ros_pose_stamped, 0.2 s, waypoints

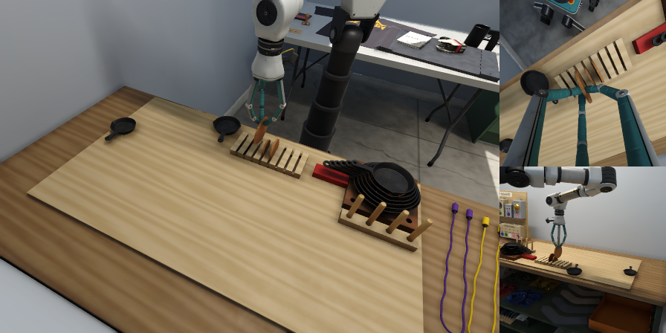R 337 -414 142, 0 0 -100, 99 -11 0, 1, tips 0 -6 198, 9 6 199, -5 1 198. Base. Camera 916 -596 596, -66 18 -73, 20 98 6
pose: {position: {x: 0.3367, y: -0.4144, z: 0.1416}, orientation: {x: 0.744, y: 0.669, z: 0.001, w: 0.000}}
gripper: {position: 0.0011}
thumb: {thumb_x: 0.0000, thumb_y: -0.0059, thumb_z: 0.1979}
index: {index_x: 0.0086, index_y: 0.0057, index_z: 0.1994}
middle: {middle_x: -0.0046, middle_y: 0.0009, middle_z: 0.1983}
base: {forward: 0.0000, left: 0.0000, turn_left: 0.000}

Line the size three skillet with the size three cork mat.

pose: {position: {x: 0.3622, y: -0.3783, z: 0.1868}, orientation: {x: 0.743, y: 0.668, z: 0.041, w: -0.007}}
gripper: {position: 0.0134}
thumb: {thumb_x: 0.0000, thumb_y: 0.0078, thumb_z: 0.1922}
index: {index_x: -0.0139, index_y: -0.0080, index_z: 0.1888}
middle: {middle_x: 0.0146, middle_y: -0.0079, middle_z: 0.1894}
